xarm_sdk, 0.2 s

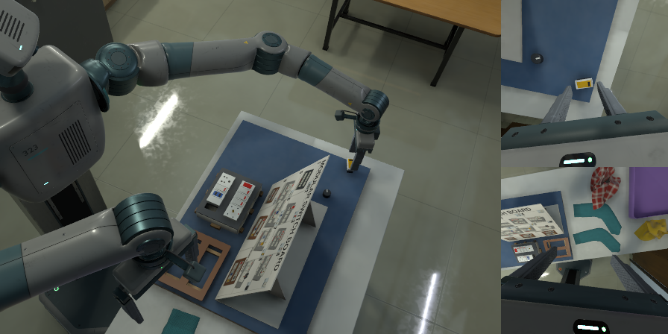R 595 -78 1279, 0 0 -100, 0 -100 0, 128. L 597 698 877, 0 0 -100, -60 80 0, 60. Base. Camera 892 -219 2133, -35 44 -83, 76 65 3
right.set_servo_cartesian([594.6, -77.7, 1279.0, 179.9, 0.1, 0.0])
right.set_gripper_position(850)
left.set_servo_cartesian([596.9, 698.0, 876.8, 179.9, 0.0, -142.9])
left.set_gripper_position(397)
base.move(0.0, 0.0, 0.0)

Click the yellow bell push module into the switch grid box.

right.set_servo_cartesian([594.6, -77.6, 1278.9, 179.8, 0.1, 0.0])
left.set_servo_cartesian([598.0, 697.7, 865.6, 179.9, 0.0, -142.9])
base.move(0.1, -0.1, 0.0)
